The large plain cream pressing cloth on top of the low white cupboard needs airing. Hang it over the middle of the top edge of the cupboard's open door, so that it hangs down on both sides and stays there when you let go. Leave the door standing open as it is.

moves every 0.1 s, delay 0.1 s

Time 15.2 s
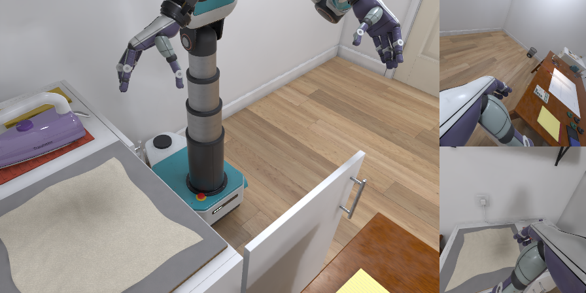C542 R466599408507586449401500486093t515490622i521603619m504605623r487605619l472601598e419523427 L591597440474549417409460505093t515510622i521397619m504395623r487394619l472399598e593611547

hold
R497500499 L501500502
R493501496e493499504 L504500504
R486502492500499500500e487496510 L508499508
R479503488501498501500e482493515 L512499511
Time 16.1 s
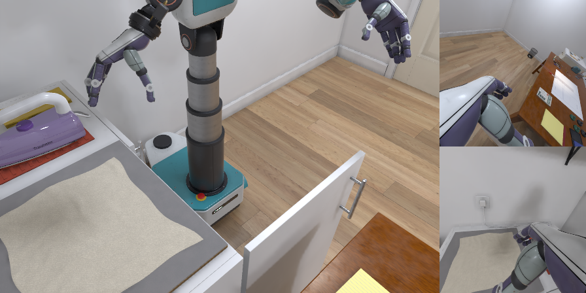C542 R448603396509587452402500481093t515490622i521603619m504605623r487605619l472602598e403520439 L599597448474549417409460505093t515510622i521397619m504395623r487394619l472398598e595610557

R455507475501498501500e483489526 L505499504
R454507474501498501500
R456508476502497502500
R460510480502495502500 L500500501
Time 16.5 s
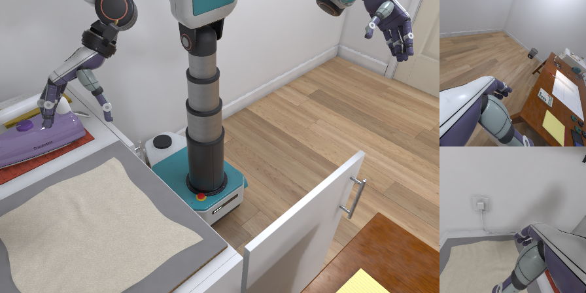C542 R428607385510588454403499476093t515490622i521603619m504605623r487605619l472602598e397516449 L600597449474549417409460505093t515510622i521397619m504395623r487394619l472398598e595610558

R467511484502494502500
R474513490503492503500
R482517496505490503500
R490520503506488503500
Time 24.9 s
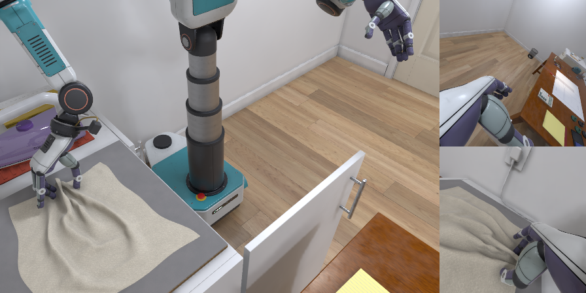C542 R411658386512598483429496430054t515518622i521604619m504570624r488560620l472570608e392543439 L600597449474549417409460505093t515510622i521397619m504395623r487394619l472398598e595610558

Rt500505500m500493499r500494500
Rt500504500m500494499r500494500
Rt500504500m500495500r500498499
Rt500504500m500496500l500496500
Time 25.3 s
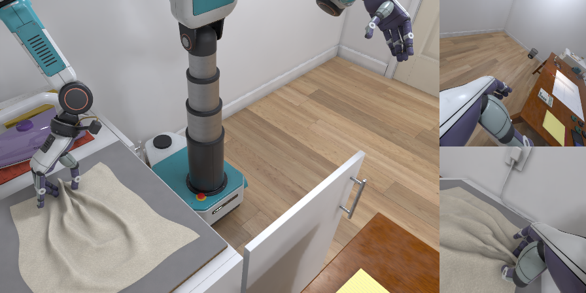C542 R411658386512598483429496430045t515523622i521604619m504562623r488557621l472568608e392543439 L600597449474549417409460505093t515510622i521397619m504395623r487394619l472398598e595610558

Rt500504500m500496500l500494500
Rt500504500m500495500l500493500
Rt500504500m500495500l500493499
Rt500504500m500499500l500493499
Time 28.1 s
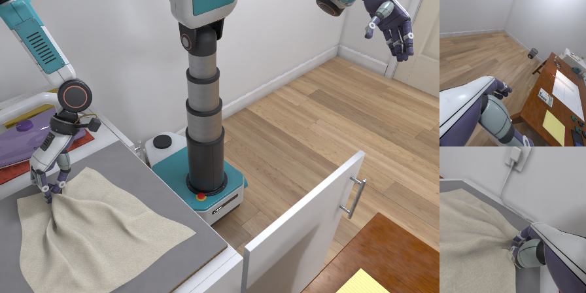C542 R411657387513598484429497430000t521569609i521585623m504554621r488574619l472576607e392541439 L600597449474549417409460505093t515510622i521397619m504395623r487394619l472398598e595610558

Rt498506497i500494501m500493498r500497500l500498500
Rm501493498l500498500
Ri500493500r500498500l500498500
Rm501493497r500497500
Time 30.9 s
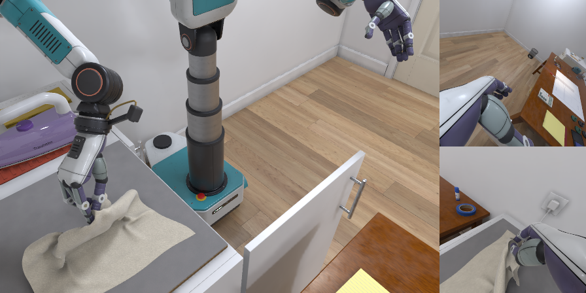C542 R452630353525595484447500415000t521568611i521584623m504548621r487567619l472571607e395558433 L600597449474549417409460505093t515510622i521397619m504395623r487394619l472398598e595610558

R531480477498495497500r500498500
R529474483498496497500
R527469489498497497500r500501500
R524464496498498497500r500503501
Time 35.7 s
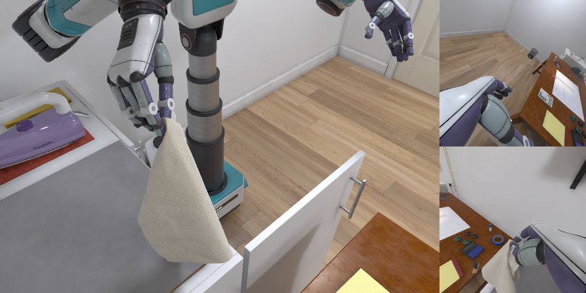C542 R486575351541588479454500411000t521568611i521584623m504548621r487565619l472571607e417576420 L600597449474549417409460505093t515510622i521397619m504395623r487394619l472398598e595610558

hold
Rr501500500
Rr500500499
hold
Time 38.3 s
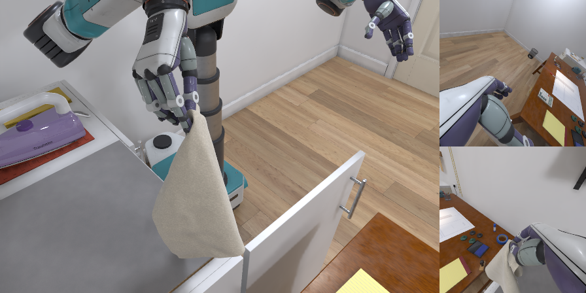C542 R497574356542588479456500410000t521568611i521584623m504548621r488566619l472571607e426578417 L600597449474549417409460505093t515510622i521397619m504395623r487394619l472398598e595610558

R542497518500498499500r500501500e524489490
R545496519r500504501e525485490
R547497519500498499500r500502501e528481490
R547497520500498499500r500499500e527482492
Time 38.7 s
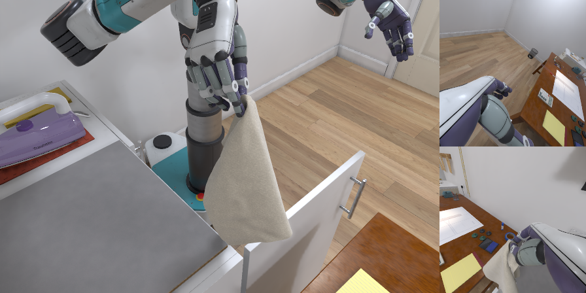C542 R517573364544588480458500409000t521568611i521584623m504548621r488568619l472571607e438571412 L600597449474549417409460505093t515510622i521397619m504395623r487394619l472398598e595610558

R547497520499498499500r500499500e532484493
R547496520499498499500r500501500e535481494
R547497519500498499500e535479496
R547496519500498499500e537485499
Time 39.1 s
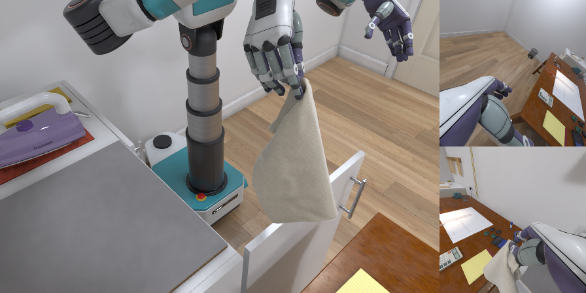C542 R538572373545587480460500408000t521568611i521584623m504548621r488568619l472571607e453563410 L600597449474549417409460505093t515510622i521397619m504395623r487394619l472398598e595610558

R545498519500498499500r500499500e538486501
R543501518500498499500e537490503
R539507517500498500500e533492504
R533513515500498501500r500501500e526492504
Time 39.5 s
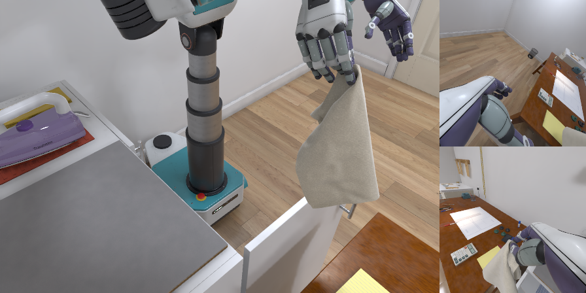C542 R558572382546587482463500407000t521568611i521584623m504548621r488567619l472571607e469558412 L600597449474549417409460505093t515510622i521397619m504395623r487394619l472398598e595609558

R526519512e522501504
R521524510500499501500e518509504
R513534508501499502500r500499500e510512502
R505542505501500502500e503518501
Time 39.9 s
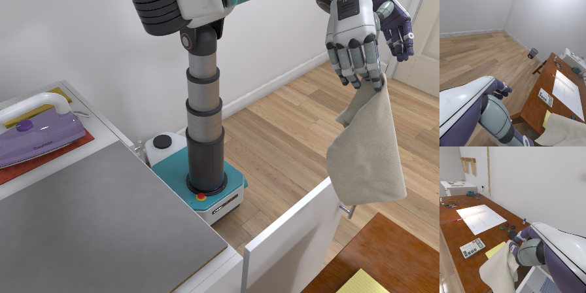C542 R569582387544588483464500407000t521568611i521584623m504548621r488568619l472571607e477560413 L600597449474549417409460505093t515510622i521397619m504395623r487394619l472398598e595610558

R499548504501500502500
R496549505r500501500
R495550505501500501500r500502500
R495550506
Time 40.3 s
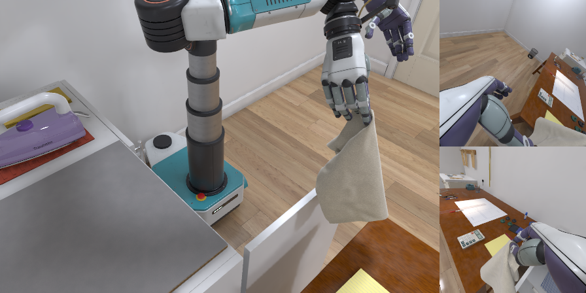C542 R569604389542589484465500407000t521568611i521584623m504548621r488568619l472571607e476571414 L600597449474549417409460505093t515510622i521397619m504395623r487394619l472398598e595610558

R493549507500500501500r500499500
R492547509500500501500r500497499
R488540514500500501500
R482533520500499501500r500499500
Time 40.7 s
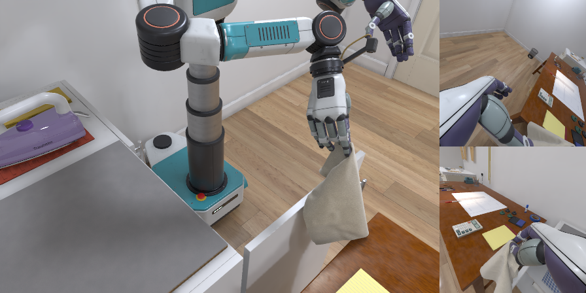C542 R566626393541590485465500407000t521568611i521584623m504548621r488567619l472571607e473580415 L600597449474549417409460505093t515510622i521397619m504395623r487394619l472398598e595610558

R475524526
R471517532
R470517534501499500500r500502500
R472521532e483507500
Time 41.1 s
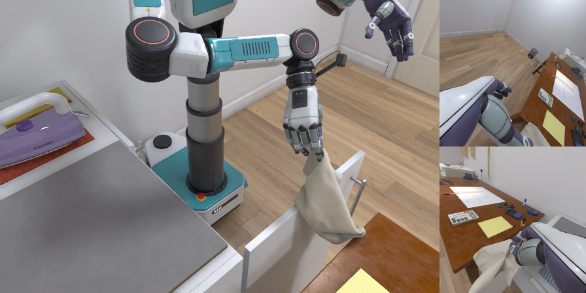C542 R554636405541590485466500406000t521568611i521584623m504548621r488567619l472571607e464586415 L600597449474549417409460505093t515510622i521397619m504395623r487394619l472398598e595610558

R475528527e489506501
R479536523r500498500e492512504
R483540519500499500500r500497499
R487542515
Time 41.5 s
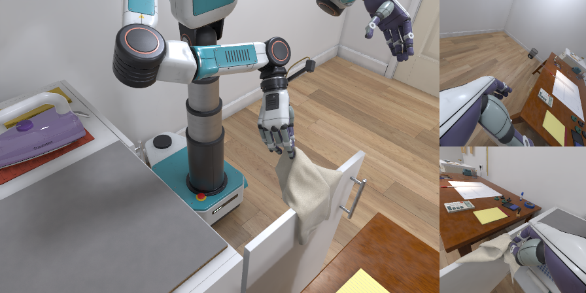C542 R543650417541590486466500406000t521568611i521584623m504548621r488567619l472571607e459591416 L600597449474549417409460505093t515510622i521397619m504395623r487394619l472398598e595610558

R492540509r500501500
R498536502r500501500
R504533496r500500501e511507504
R508531492r500498500e517503502
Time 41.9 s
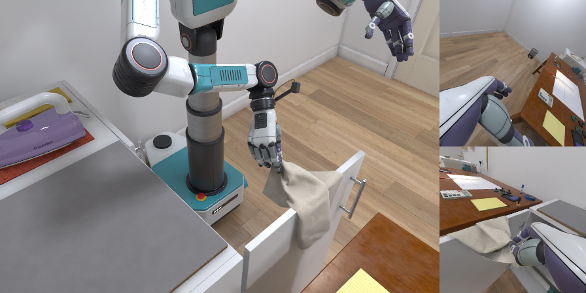C542 R541668419541590486467500406000t521568611i521584623m504548621r488567619l472571607e461597419 L600597449474549417409460505093t515510622i521397619m504395623r487394619l472398598e595610558

R510529489r500499500e517504504
R510529488r500503500e517507506
R509526489e516507506
R508523491500501501500r500502500e514508506
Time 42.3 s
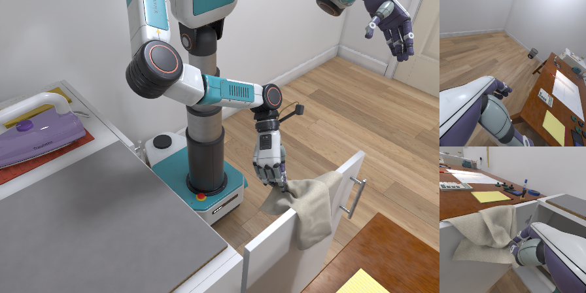C542 R545682414541590486467500406000t521568611i521584623m504548621r488567619l472571607e468600422 L600597449474549417409460505093t515510622i521397619m504395623r487394619l472398598e595610558

R506517493r500497500e511507506
R504511496e506504504
R502506498500500499500e503502502
Rr500503500
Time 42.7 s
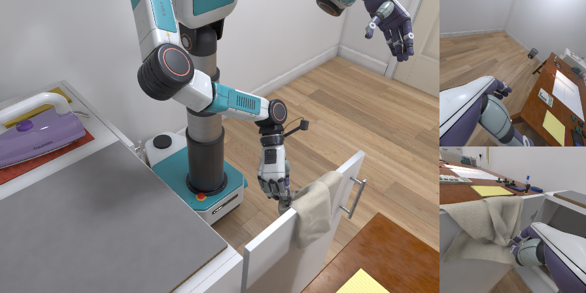C542 R548689412540590486466500406000t521568611i521584623m504548621r488565619l472571607e472602424 L600597449474549417409460505093t515510622i521397619m504395623r487394619l472398598e595610558

hold
hold
Rr500497500
Rr500497500
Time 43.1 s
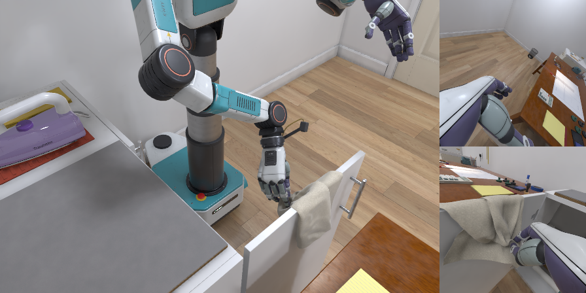C542 R548689412540590486466500406000t521568611i521584623m504548621r488569619l472571607e472602424 L600597449474549417409460505093t515510622i521397619m504395623r487394619l472398598e595610558

hold
Rr500502500
Rr500504501
Rt498506496m501497498
Rt496491504i500493501m500506501r500504500l500501500
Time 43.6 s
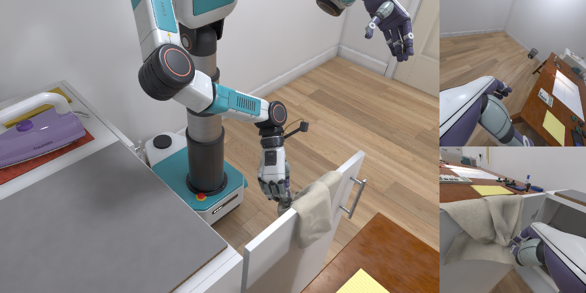C542 R548689412540590486466500406000t521568611i521584623m504548621r488568619l472571607e472602424 L600597449474549417409460505093t515510622i521397619m504395623r487394619l472398598e595610558

Rt496472509i500492500m500520503r500505500l501502500
Rt494453510i500492500m500524503r500506500l500506500
Rt495455507i500495499m500520501l500505500
Rm500513499
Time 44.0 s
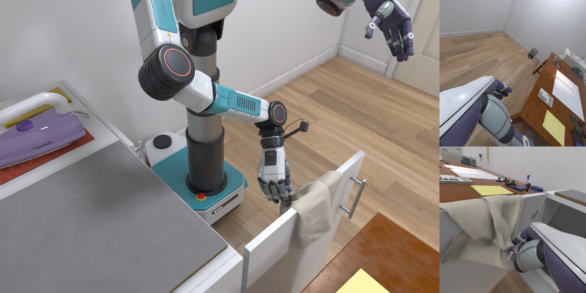C542 R548689411540590485466500406021t516536621i521576623m504568623r488574620l472575607e472602424 L600597449474549417409460505093t515510622i521397619m504395623r487394619l472398598e595610558

Rt499490501m500505500
Rt500499500
hold
hold
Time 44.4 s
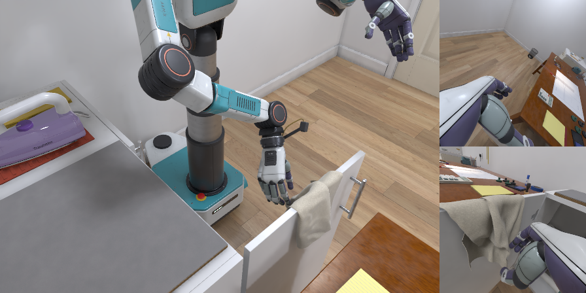C542 R548689412540590486466500406041t515519622i521575623m504575623r488575620l472577607e472602424 L600597449474549417409460505093t515510622i521397619m504395623r487394619l472398598e595610558

R499498501
R497495502
R494491504i500501500l500501500e499489494
R490485507e500480490
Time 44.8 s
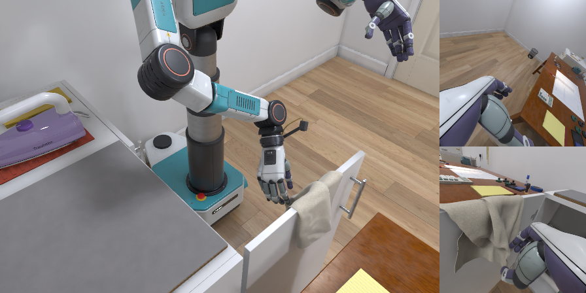C542 R547688412540590486466500406040t515520622i521575623m504575623r488576620l472577607e471600422 L600597449474549417409460505093t515510622i521397619m504395623r487394619l472398598e595610558

R487478509t500497500i500503500m500503499r500503500l500503499e494478488
R484472511t500495500i500505500m500505499r500505500l500505499
R485467512t500497500i500502500m500502500r500503500l500502500
R489462511t500496500i500504500m500504500r500504500l500504499
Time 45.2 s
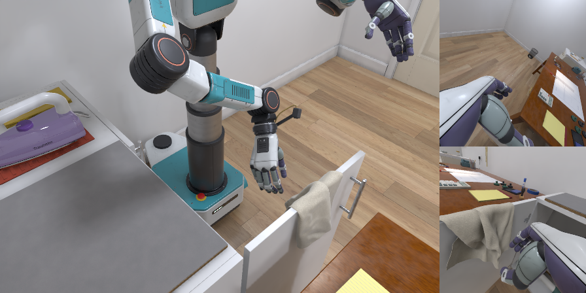C542 R541677416541590485466500406047t515517622i521579623m504579622r488579620l472581607e467591417 L600597449474549417409460505093t515510622i521397619m504395623r487394619l472398598e595610558

R492459510500499501500
R494456509t500494500i500506500m500506500r500506500l500505499
R496454509t500498500i500502500m500502500r500502500l500502500
R497454509t500495500i500504500m500504500r500505500l500504499
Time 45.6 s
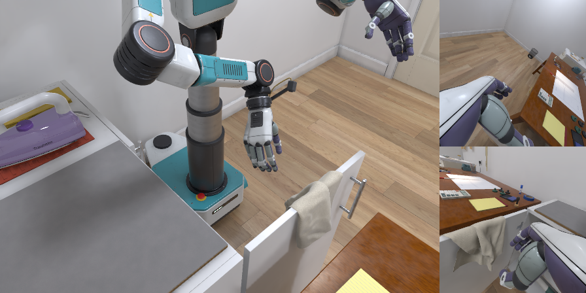C542 R537658421540590486467500406056t515512622i521583623m504583623r488583620l472585606e462582414 L600597449474549417409460505093t515510622i521397619m504395623r487394619l472398598e595610558

R497456508t500493500i500506500m500506500r500506500l500506498
R496461507t500490500i500509499m500510500r500510500l500508497
R497468506t500491500i500509499m500509500r500509500l500507497
R498478504500499501500m500506500
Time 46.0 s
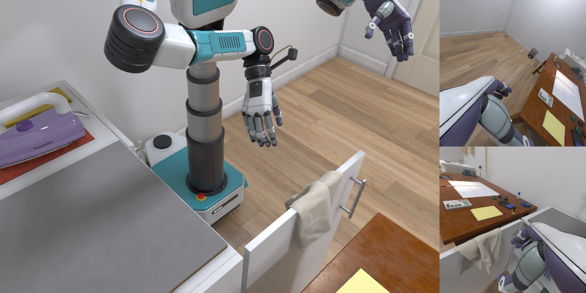C542 R535640424540591486467500406072t515504622i521591622m504591623r488591620l472592603e460575412 L600597449474549417409460505093t515510622i521397619m504395623r487394619l472398598e595610558

R499487503
R500494502500500500500
hold
hold
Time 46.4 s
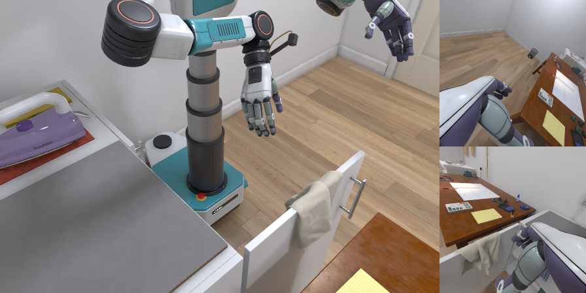C542 R535635425540591486468500405079t515500622i521595622m504595623r487595620l472594602e460573412 L600597449474549417409460505093t515510622i521397619m504395623r487394619l472398598e595610558

hold
hold
hold
hold
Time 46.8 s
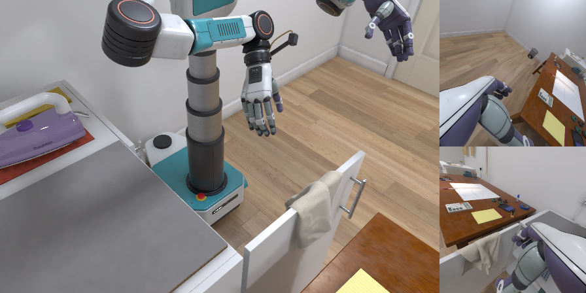C542 R535635425540591486468500405079t515500622i521595622m504595623r487595620l472595602e460573412 L600597449474549417409460505093t515510622i521397619m504395623r487394619l472398598e595610558

hold
hold
hold
hold
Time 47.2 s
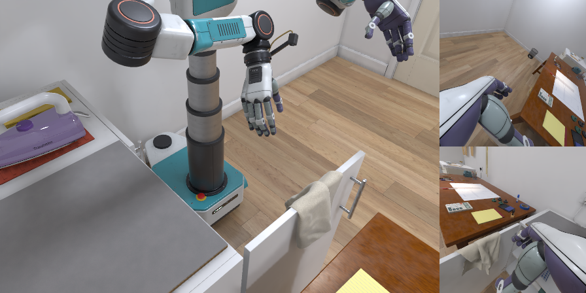C542 R535635425540591486468500405079t515500622i521595622m504595623r487595620l472595602e460573412 L600597449474549417409460505093t515510622i521397619m504395623r487394619l472398598e595610558

done
